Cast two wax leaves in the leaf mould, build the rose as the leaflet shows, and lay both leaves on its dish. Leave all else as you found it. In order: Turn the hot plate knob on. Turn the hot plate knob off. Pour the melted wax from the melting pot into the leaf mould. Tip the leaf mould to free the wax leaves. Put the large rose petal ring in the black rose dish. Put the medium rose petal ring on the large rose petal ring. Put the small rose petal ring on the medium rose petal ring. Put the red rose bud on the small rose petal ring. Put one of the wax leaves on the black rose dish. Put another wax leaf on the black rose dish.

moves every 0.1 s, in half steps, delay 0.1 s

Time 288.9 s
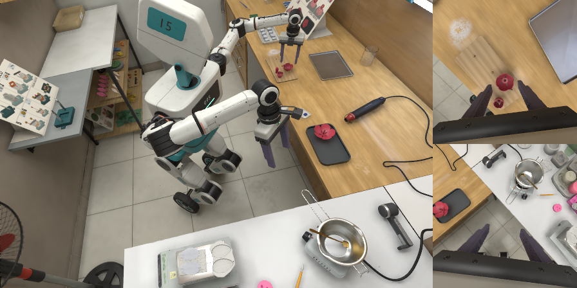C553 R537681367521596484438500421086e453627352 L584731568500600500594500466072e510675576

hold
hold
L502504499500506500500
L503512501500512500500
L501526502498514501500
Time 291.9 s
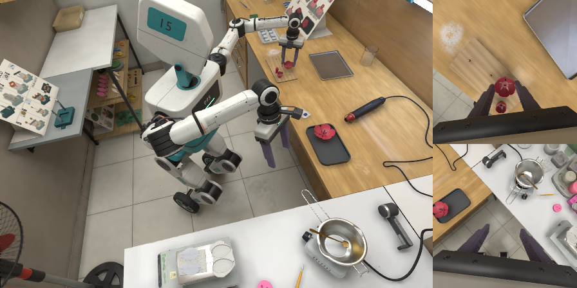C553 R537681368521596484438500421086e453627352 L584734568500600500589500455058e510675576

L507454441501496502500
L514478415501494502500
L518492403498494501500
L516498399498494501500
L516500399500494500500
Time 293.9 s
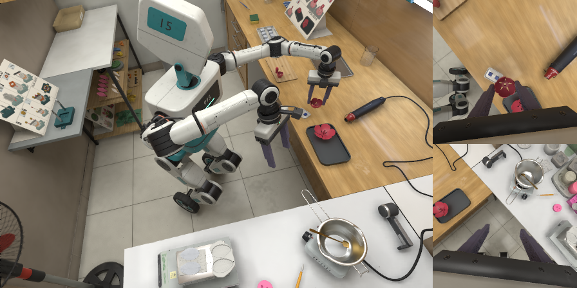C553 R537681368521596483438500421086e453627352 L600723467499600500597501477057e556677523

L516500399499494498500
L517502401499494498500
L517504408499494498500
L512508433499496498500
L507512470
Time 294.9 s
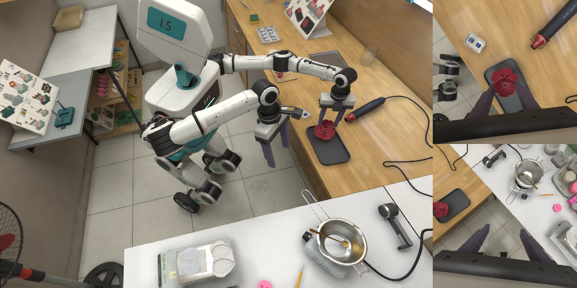C553 R537681368521596484438500421086e453627352 L605725436500600500599500483057e558675492

L499506503502504499500
L499510503502508499500
L499516503500510500500
L499518503500508500500
L498522501
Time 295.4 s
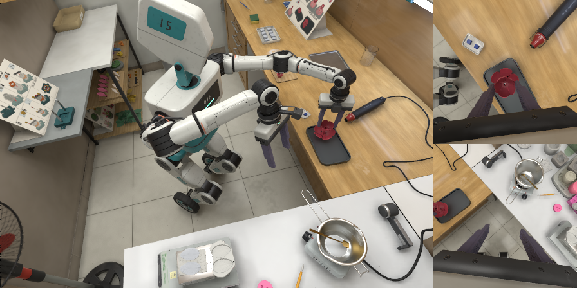C553 R537681367521596484438500421086e453627352 L605727436500600500598500478057e558676493

L500526500
L500528500
L500528500
L500522500
L500512500
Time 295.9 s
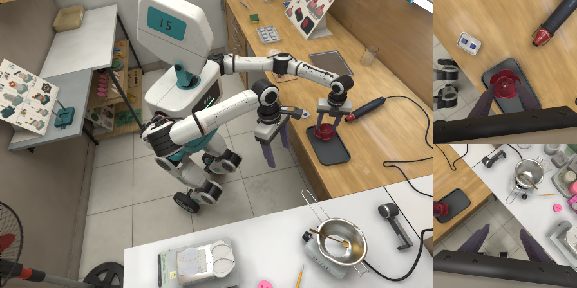C553 R537681367521596484438500421086e453627352 L604735436500600501597500477057e558679494

L500504500
hold
hold
L500502500500500500512
hold
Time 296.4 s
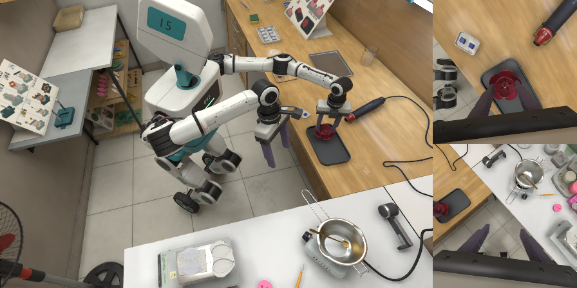C553 R537681367521596484438500421086e453627352 L605736436500600500597500477057e558680494

hold
hold
hold
hold
L500490500
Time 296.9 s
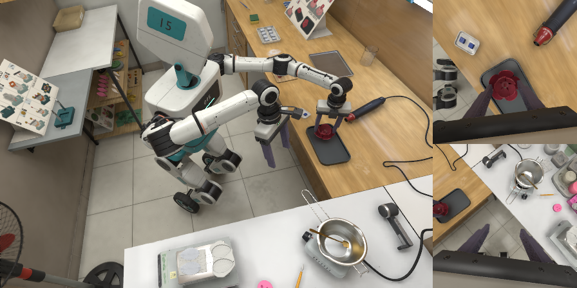C553 R537681367521596484438500421086e453627352 L605736436500600500597500477069e558680494

L500474500
L496458512500498500500
L490452533499494498500e504476540
L483464559500492500497
L477484582500488500500
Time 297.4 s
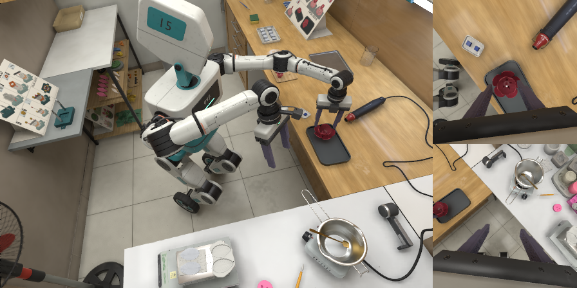C553 R537681367521596484438500421086e453627352 L603727441501600500598499479069e559676502

L471498595501486502500
L469502599499486503500
L469502599499484503500
L470504601501484502496
L469504599502486503500
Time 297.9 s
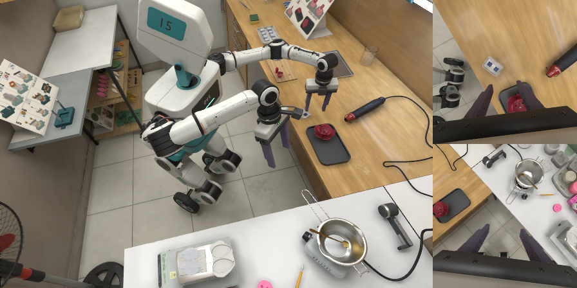C553 R537681368521596484438500421086e453627352 L596726465502600500600498491066e556679525

L470502598502486503500
L470502598499484503497
L470502598499484503500
L470502598501486502500
L470502598501486502500
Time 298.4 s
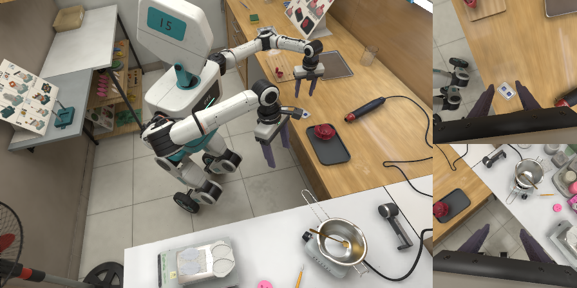C553 R537681368521596484438500421086e453627352 L587727494501600500600499507059e541680554

L470502598501486502496
L470502598501486502500
L470502598501484502500
L470502598500484500500
L470502598500486500496e427490545
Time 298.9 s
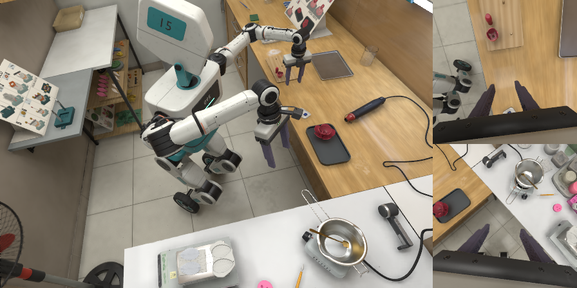C553 R537681367521596484438500421086e453627352 L579728522500600500598500521055e521676571

L470502598501486502500e431498537
L472502597501486502500e431498530
L470502598500486500500e432490524
L474506581500488500500
L485512550503492501500
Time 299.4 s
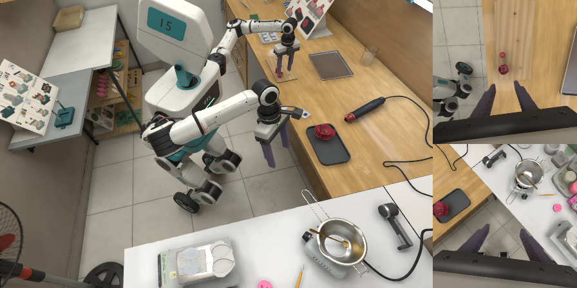C553 R537681368521596484438500421086e453627352 L571728548501600499594500534051e502675579

L495516525503496501500
L499512510
L499506503
hold
hold
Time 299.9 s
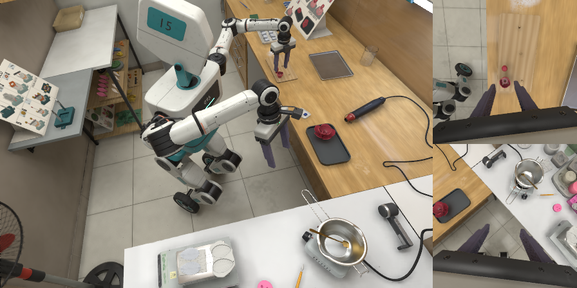C553 R537681368521596484438500421086e453627352 L570731553500600500593500537051e500674579

hold
hold
hold
L501500497
hold
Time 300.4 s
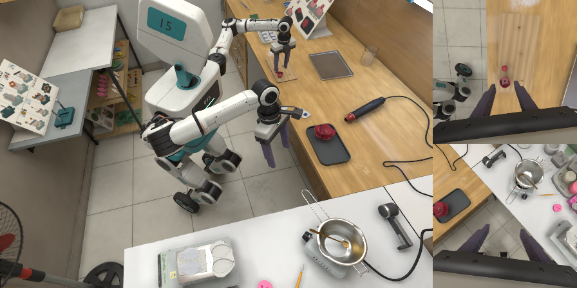C553 R537681367521596484438500421086e453627352 L570731553500600501593499537051e500674579

hold
hold
L500512500
L501524502498502501500
L501532502498504501500
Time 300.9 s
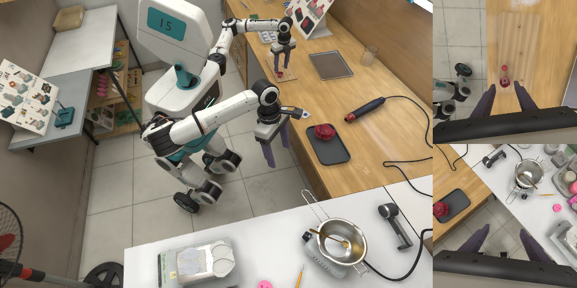C553 R537681367521596484438500421086e453627352 L570732553500600501593500537051e500674579

L500534500
L500526500
L498516501
hold
L500502500
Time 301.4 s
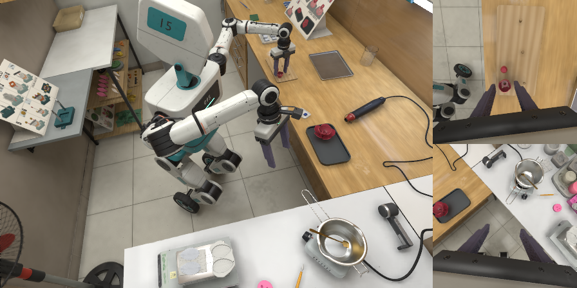C553 R537681368521596484438500421086e453627352 L570740553500600500594500535051e499674579

hold
L500500500500500500496
hold
L500500500500500500496
hold
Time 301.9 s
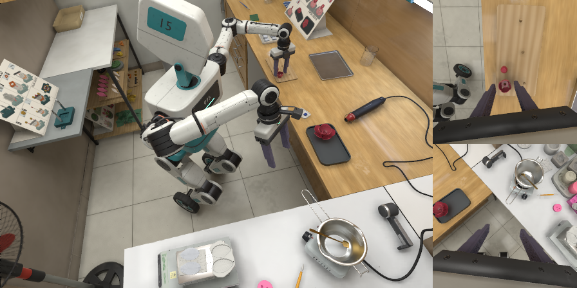C553 R537681367521596484438500421086e453627352 L570740553500600500594500535051e499674579

hold
L500500500500500500496
hold
L500500500500500500496
hold
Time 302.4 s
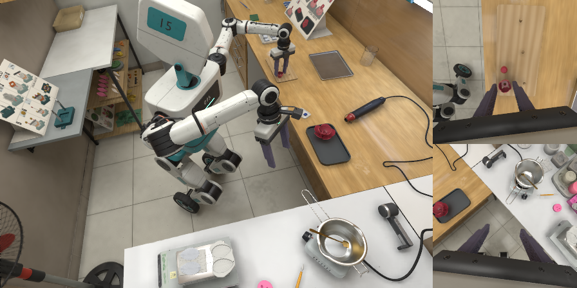C553 R537681367521596484438500421086e453627352 L570740553500600500594500535043e499674579

L500500500500500500496
hold
L500500500500500500496
hold
L500500500500500500496
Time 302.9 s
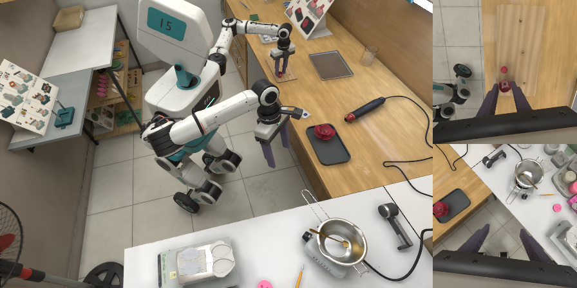C553 R537681368521596484438500421086e453627352 L570740553500600500594500535035e499674579

L500490500500500500505
L500474500
L501452497
L502430496
L506432477
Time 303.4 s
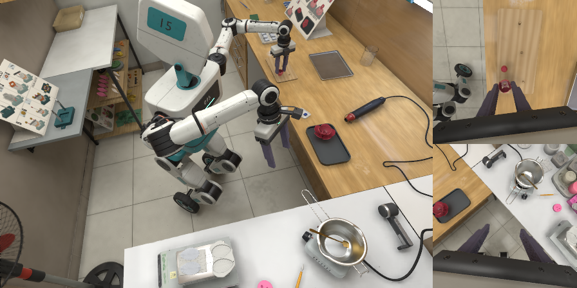C553 R537681368521596484438500421086e453627352 L570734553500600500594500535035e500674579

L516454444500504500500
L525478417
L529492405501504502500
L530500402500506500500
L530500402500506500500
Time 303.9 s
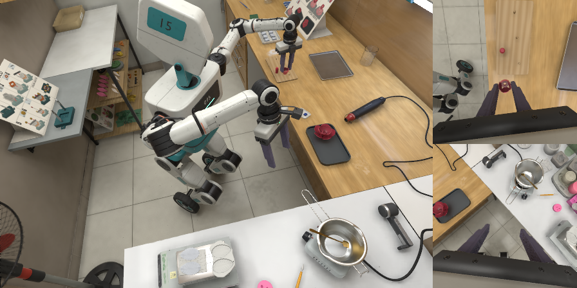C553 R537681367521596484438500421086e453627352 L575723537500600500594500533035e513675574

L530500402498506501500
L530500402497504499500
L530500402499504498500
L530500402499506498500e568504439
L530500402500506500500e563500436
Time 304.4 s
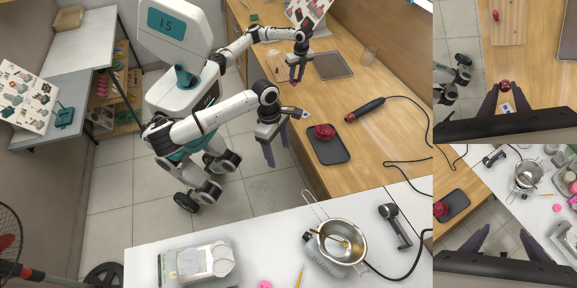C553 R537681368521596483438500421086e453627352 L584723507500600500596500527035e537679557

L530500402499504498500
L530502402499504498500
L530500402499506498500
L530500402499506498500
L530500402499504498500
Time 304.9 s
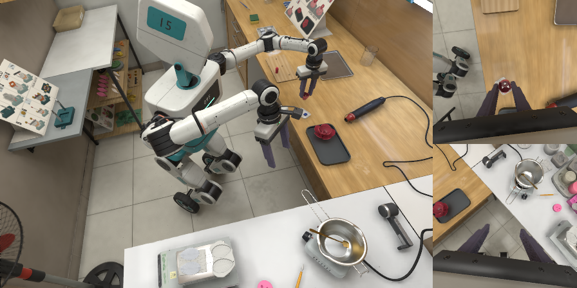C553 R537681368521596483438500421086e453627352 L592723480499600500597501522035e552680535

L531500404499504498500
L530500402499506498500e527488409
Re500500500 L530500402499506498500e519484404
L530500402501506497500e512486400
L529502405e503488401
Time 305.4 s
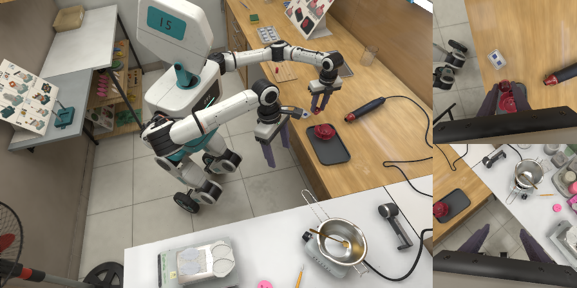C553 R537681368521596483438500421086e453626352 L599723455499600500598501518035e558677514

L528504411499504498500e498484397
L523506435
L512510471498502497500
L504512495
L501510502
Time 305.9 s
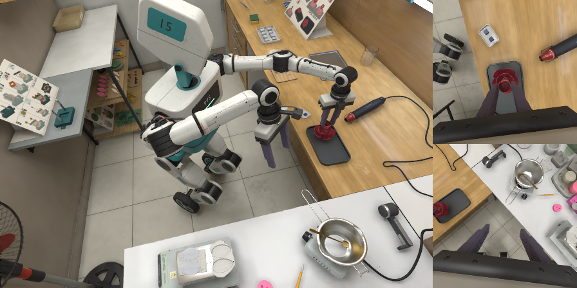C553 R537681367521596484438500421086e453627352 L604724436500600500599500515035e558675492

hold
hold
hold
L500506500
L501512497
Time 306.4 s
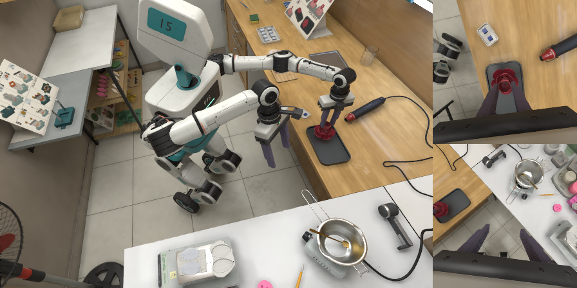C553 R537681368521596484438500421086e453627352 L605726436500600500599500515035e558676493

L501516497501502502500
L499518498
L500524500
L501528502
L500524500
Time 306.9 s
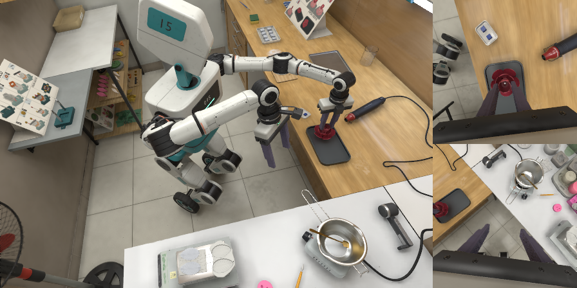C553 R537681368521596484438500421086e453627352 L605731436499600500599501514035e558679492

L500514500
hold
hold
hold
L499500498500500500512
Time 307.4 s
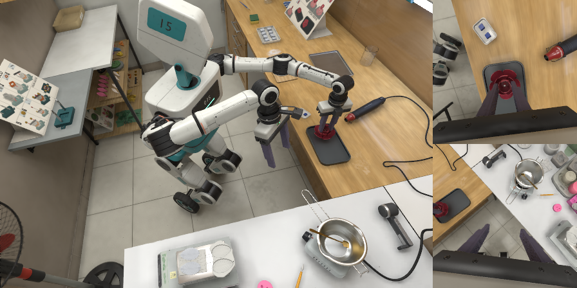C553 R537681368521596484438500421086e453627352 L605734436499600500599501514035e558680493

hold
hold
hold
hold
hold
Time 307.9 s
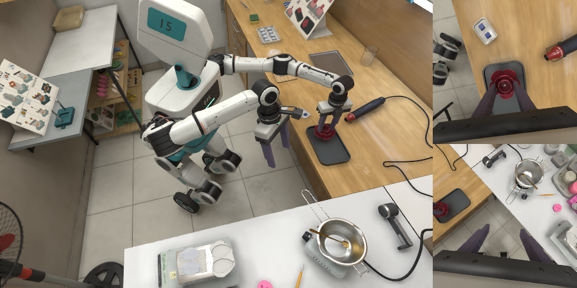C553 R537681367521596484438500421086e453627352 L605734436500600500599500514047e558680493

L500498500
L500482500
L497464507
L489462538
L480472572500500500497
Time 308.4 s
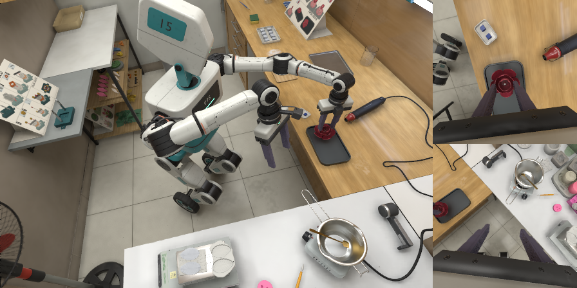C553 R537681367521596484438500421086e453627352 L604730436499600500599501514047e558678493

L474488596
L471498602500500500496e493508611
L467502604e483508611
L468502606e476508603
L468504606e470502598
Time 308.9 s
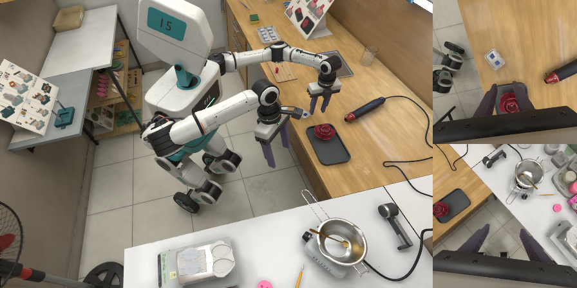C553 R537681368521596484438500421086e453627352 L596726463501600500599499514043e555680526

L468504606501500502497
L468502606
L468502606
L467502604
L467502604502500503497
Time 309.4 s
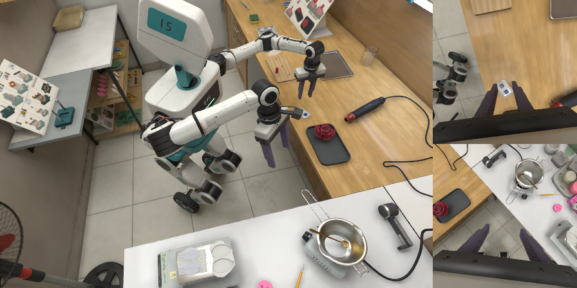C553 R537681368521596484438500421086e453627352 L588727492501600500599499514040e542680552

L470502605
L469502603
L469502603
L469502603
L469502603
